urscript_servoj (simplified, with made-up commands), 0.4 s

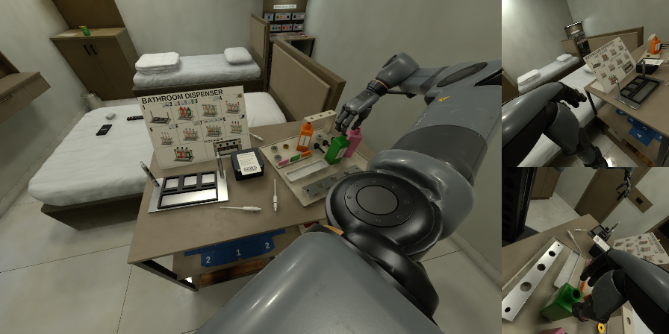R joints 74 109 -123 46 -15 99 44, 309 -679 185, 1 0 -100, 31 95 0, 40, tips 17 18 124, 26 75 125, 6 75 125, -13 40 66. L joints 54 64 -12 70 105 -95 -24, 617 356 304, -16 -30 -94, -68 72 -11, 96, tips 17 13 122, 29 -106 123, 6 -107 125, -18 -107 121. Torso joints 611. Base. Head -38 48. Camera 112 -48 564, 53 -41 -74, -62 -79 0
right: servoj([1.2918, 1.9050, -2.1479, 0.8065, -0.2652, 1.7243, 0.7661])
right: rq_move(148)
right: set_thumb([0.017, 0.018, 0.124])
right: set_index([0.026, 0.075, 0.125])
right: set_middle([0.006, 0.075, 0.125])
right: set_ring([-0.013, 0.040, 0.066])
left: servoj([0.9441, 1.1140, -0.2104, 1.2273, 1.8344, -1.6639, -0.4119])
left: rq_move(0)
left: set_thumb([0.017, 0.013, 0.122])
left: set_index([0.029, -0.106, 0.123])
left: set_middle([0.006, -0.107, 0.125])
left: set_ring([-0.018, -0.107, 0.121])
set_torso([0.611])
set_base([0.000, 0.000, 0.0000])
set_head([-0.6624, 0.8373])

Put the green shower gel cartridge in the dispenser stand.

right: servoj([1.2653, 1.8967, -2.1622, 0.8230, -0.2380, 1.6946, 0.7458])
right: rq_move(149)
set_base([0.000, 0.000, -0.0007])
